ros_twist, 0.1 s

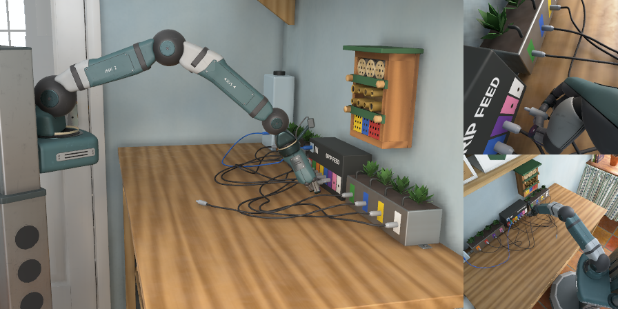R 633 -472 34, 76 11 -64, -41 -68 -60, 0, tips 19 37 105, 18 57 107, 6 45 63. Base. Camera -629 -1430 479, 67 71 -22, 73 -69 2

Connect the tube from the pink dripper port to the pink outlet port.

twist: {linear: {x: 0.000, y: 0.000, z: 0.000}, angular: {x: 0.00, y: 0.00, z: 0.00}}
gripper: {position: 0.000}
thumb: {thumb_x: 0.000, thumb_y: 0.000, thumb_z: 0.000}
index: {index_x: 0.000, index_y: 0.000, index_z: 0.000}
middle: {middle_x: 0.000, middle_y: 0.000, middle_z: 0.000}
cmd_vel: {linear: {x: 0.000, y: 0.000}, angular: {z: 0.00}}
